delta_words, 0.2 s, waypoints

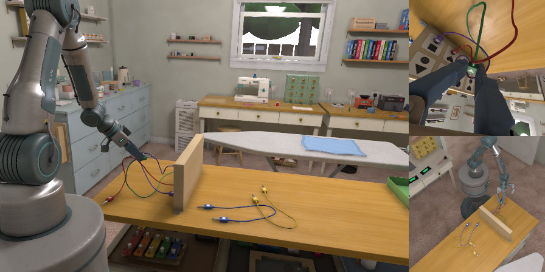R -250 435 1075, 57 76 31, -47 -1 88, 19. Base. Camera 1382, 1 30 95, 100 -4 0

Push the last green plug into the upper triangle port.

R right 15 up 6 near 28 tipnear 1 cw 15 tipleft 1 close 19 B500500500
